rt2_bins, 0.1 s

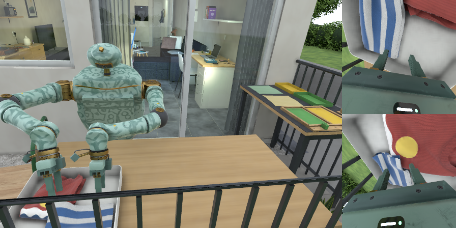R 685 -133 869, 44 16 -88, -90 1 -44, 55. L 669 18 849, 34 0 -94, -94 1 -34, 55. Base. Camera 1296 179 1461, -89 14 -43, 13 99 4

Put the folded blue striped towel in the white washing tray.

0 129 126 130 129 136 128 117 130 125 131 127 131 128 115 128 128 128
